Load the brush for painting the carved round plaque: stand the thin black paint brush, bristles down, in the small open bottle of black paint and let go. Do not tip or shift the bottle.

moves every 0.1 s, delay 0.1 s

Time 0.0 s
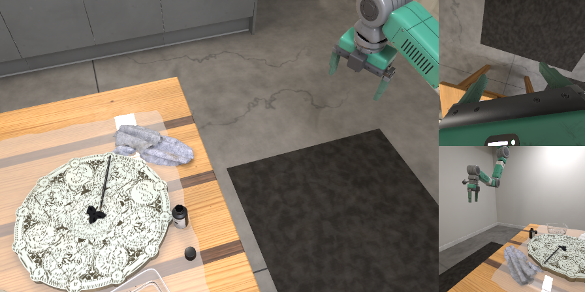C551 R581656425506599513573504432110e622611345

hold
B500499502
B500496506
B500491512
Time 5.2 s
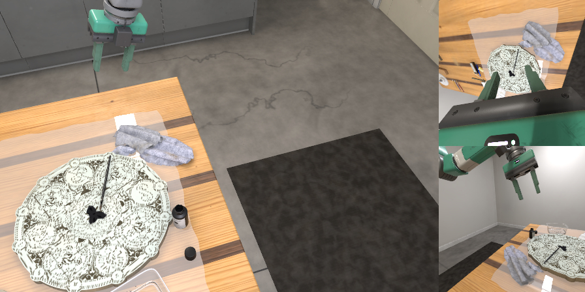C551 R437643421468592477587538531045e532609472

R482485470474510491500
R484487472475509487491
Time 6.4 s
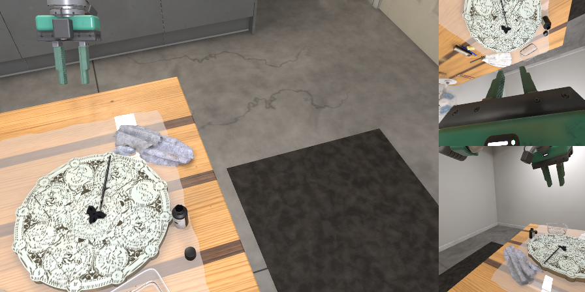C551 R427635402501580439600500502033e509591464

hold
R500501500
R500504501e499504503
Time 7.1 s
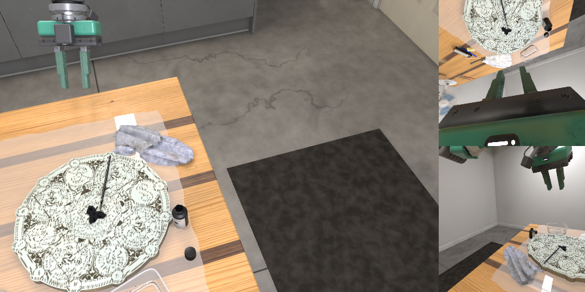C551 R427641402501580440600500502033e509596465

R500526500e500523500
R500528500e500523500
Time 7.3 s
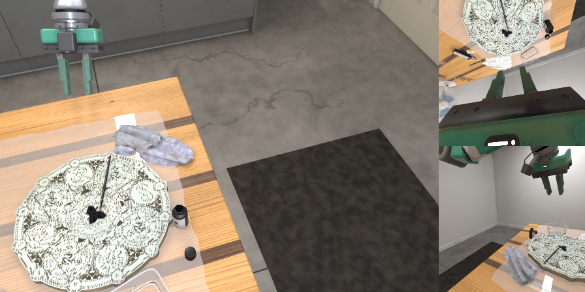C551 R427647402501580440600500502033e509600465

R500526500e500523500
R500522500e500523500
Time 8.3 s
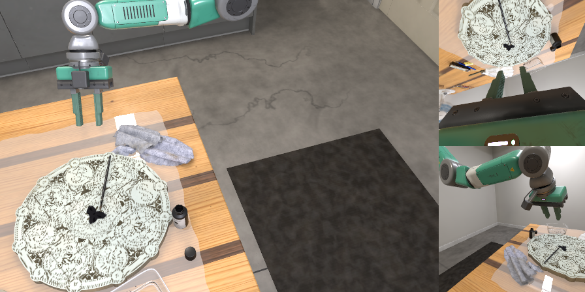C551 R427670402501580440600500502033e509623465

R500523500e500522500
R500522500e500522500
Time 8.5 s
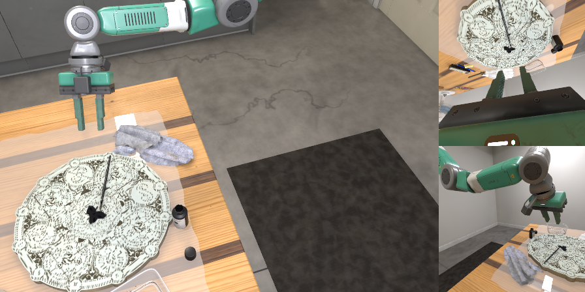C551 R427673402501580440600500502033e509627465

R500523500e500522500
R500521500e500522500
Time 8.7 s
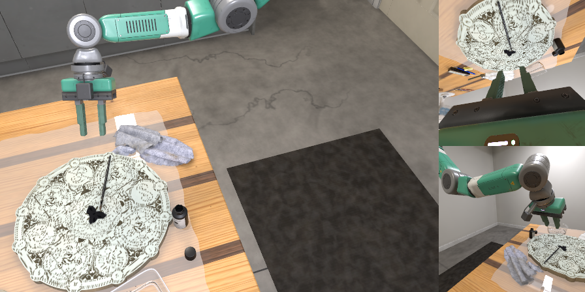C551 R427678402501580440600500502033e509631465

R500522500e500522500
R500522500e500522500
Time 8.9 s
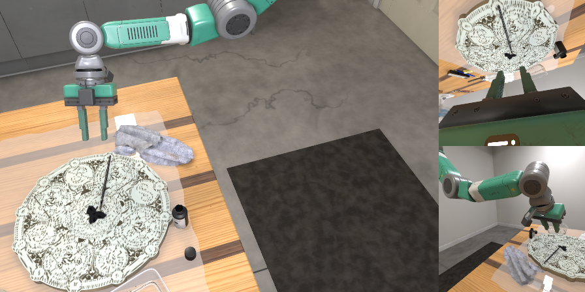C551 R427683402501580440600500502033e509636465

R500523500e500522500
R500521500e500522500
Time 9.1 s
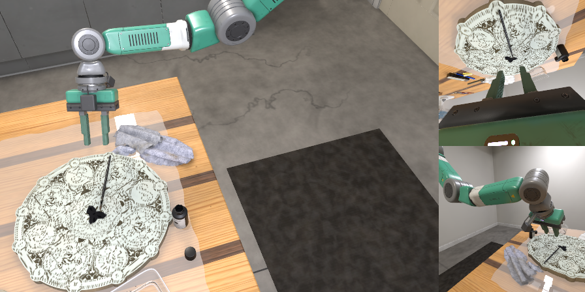C551 R427687402501580440600500502033e509640465

R500521500e500522500
R500521500e500522500
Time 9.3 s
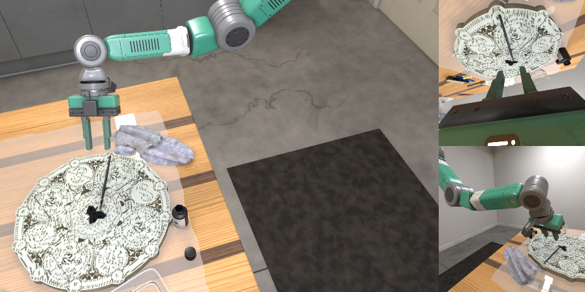C551 R427692402501580440600500502033e509644465

R500521500e500522500
R500521500e500522500
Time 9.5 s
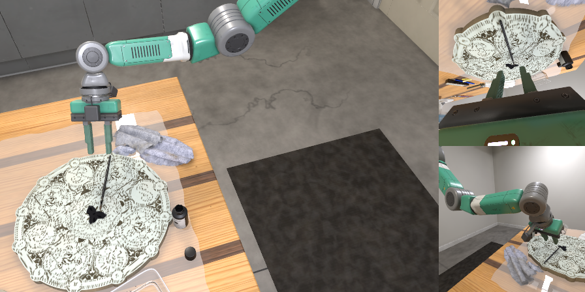C551 R427695402501580440600500502033e509649465

R500521500e500522500
R500519500e500522500
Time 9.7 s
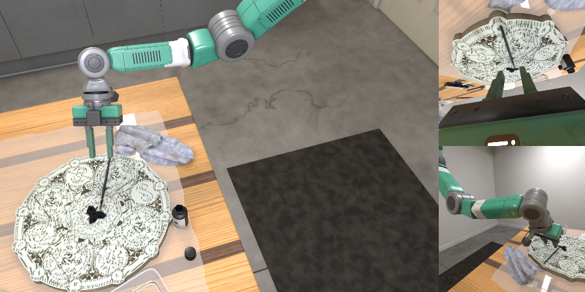C551 R427700402501580440600500502033e509653465

R500515500e500521500
R500510500e500515500
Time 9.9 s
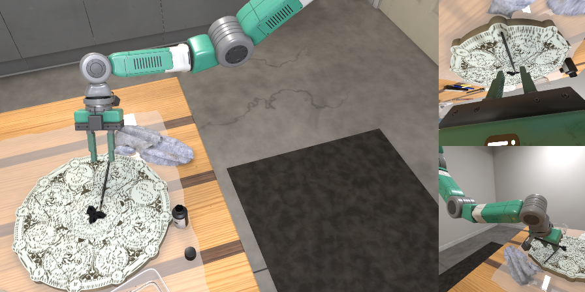C551 R427703402501580440600500502033e509658465

R500505500e500507500
hold
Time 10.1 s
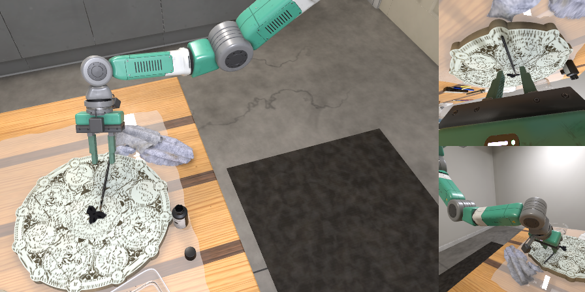C551 R427704402501580440600500502033e509660465

hold
R500508498
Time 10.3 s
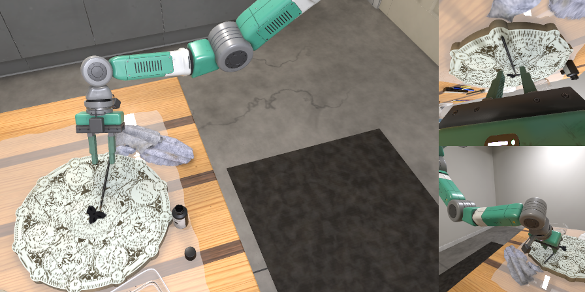C551 R427704402501580440600500502033e509659465

R500515495500500500497
R500518494
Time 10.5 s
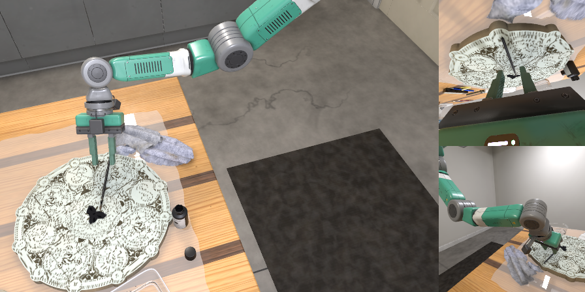C551 R427707401501580440600500502031e508659464

R500517494
R500513496
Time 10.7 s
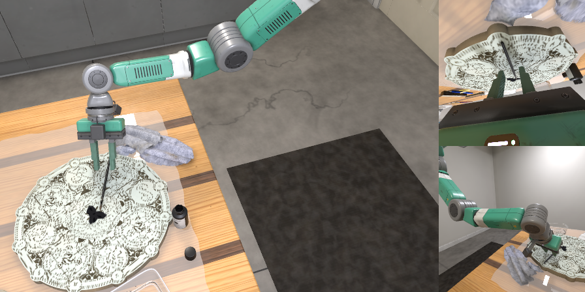C551 R427710400501580440600500502030e508659464

R500509497
R500506499
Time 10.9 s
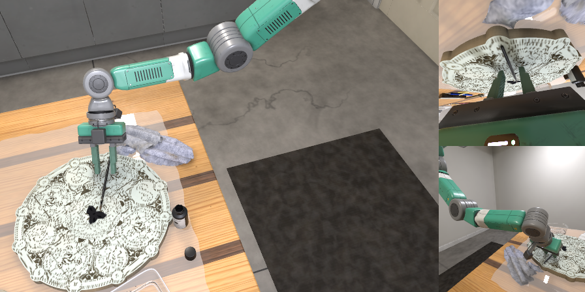C551 R427712399501580440600500502030e508658463

R500504499
hold
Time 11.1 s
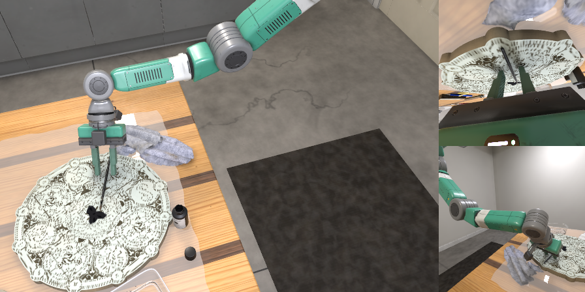C551 R427713399501580440600500502030e508658463

hold
R500500500500500500470
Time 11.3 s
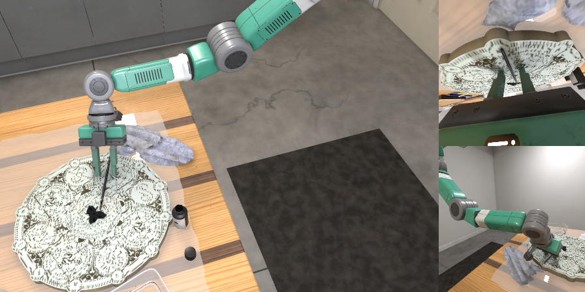C551 R427713399501580440600500502030e508658463

hold
hold
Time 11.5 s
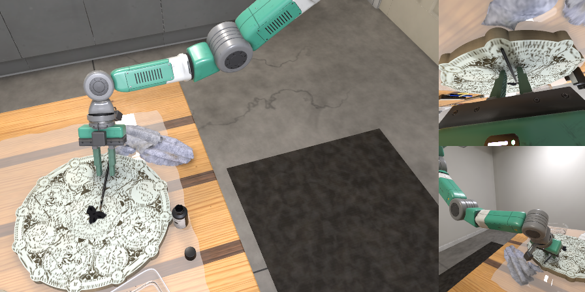C551 R427713399501580440600500502005e508658463

hold
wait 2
R501493499500499501500
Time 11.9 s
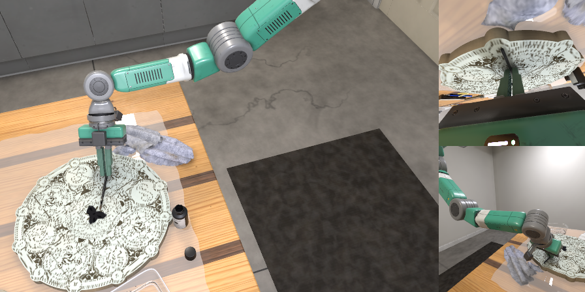C551 R427713399501580440600500502004e508658463

R503485498500497504500
R505478496500493509500
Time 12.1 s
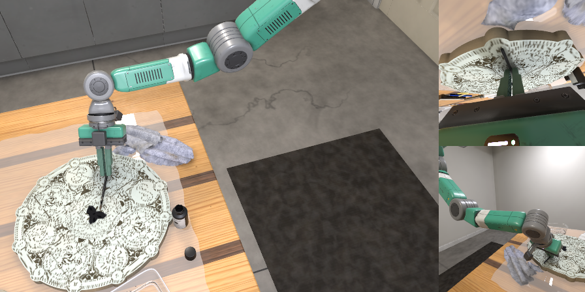C551 R427711399501580440600501503004e509659463

R507474495499489514500
R509471493499485519500
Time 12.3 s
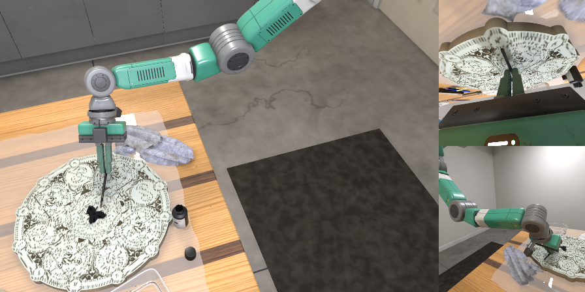C551 R429706398498580440599509509004e511662464

R511470491500483522500
R513470489501482523500
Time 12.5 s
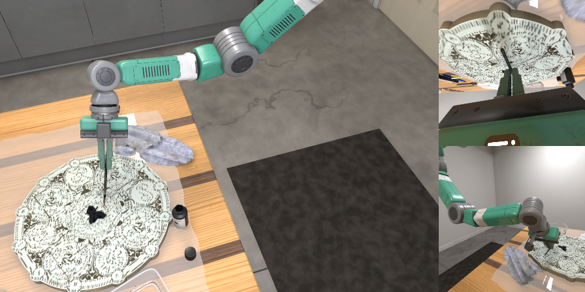C551 R430700397493579439595523519004e515665465

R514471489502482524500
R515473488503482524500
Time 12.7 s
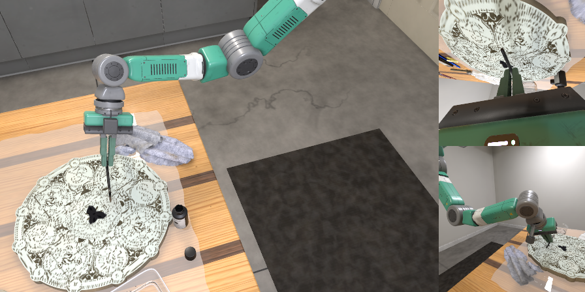C551 R433694395488578439588537531004e518668466

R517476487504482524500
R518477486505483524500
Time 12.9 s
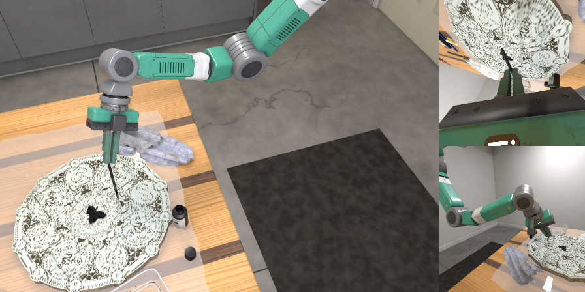C551 R437688392481577439572553545004e520670466

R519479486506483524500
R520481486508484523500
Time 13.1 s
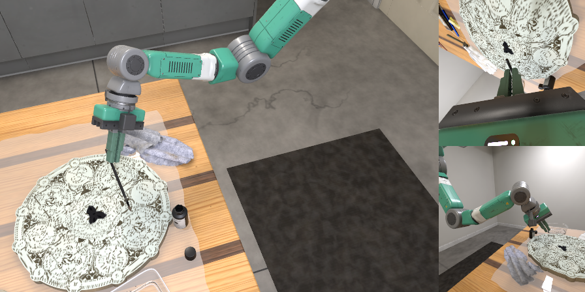C551 R440684390477576440560560553000e523672467

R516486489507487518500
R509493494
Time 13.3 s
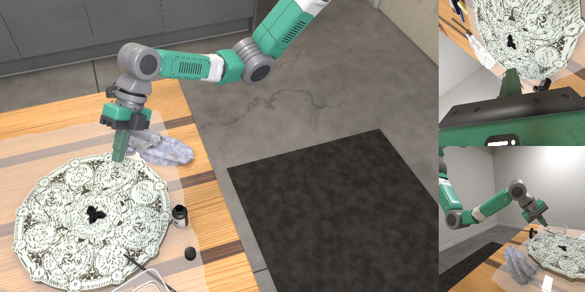C551 R444681387471576441544565562000e525673467

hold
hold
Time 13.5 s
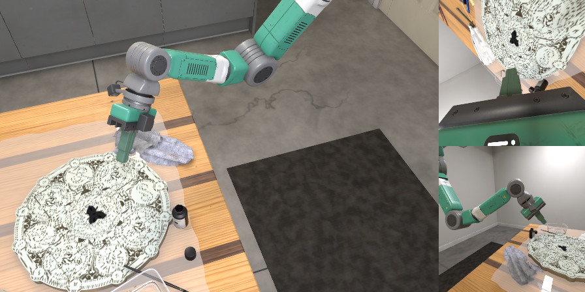C551 R445680386470575441539566565000e525674467

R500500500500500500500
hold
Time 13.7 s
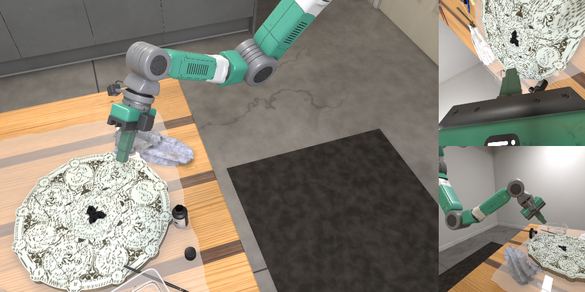C551 R445680386470575441539566564000e525674467

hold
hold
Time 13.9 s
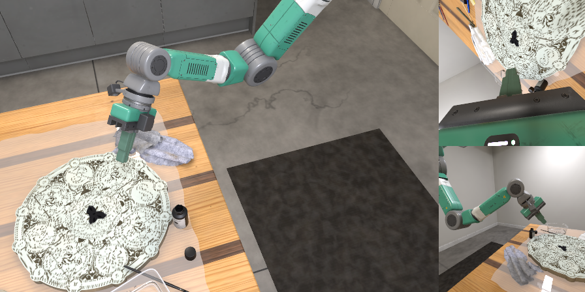C551 R445680386470575441539566565000e525674467

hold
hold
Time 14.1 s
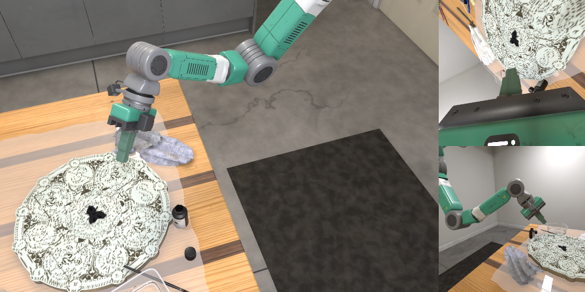C551 R445680386470575441539566565000e525674467

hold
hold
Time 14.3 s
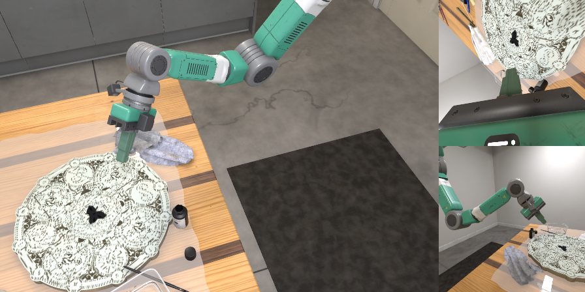C551 R445680386470575441539566565000e525674467

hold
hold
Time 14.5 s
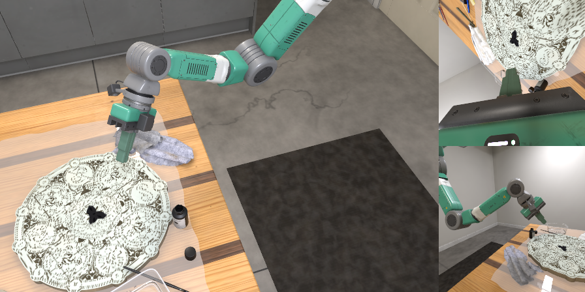C551 R445680386470575441539566565000e525674467

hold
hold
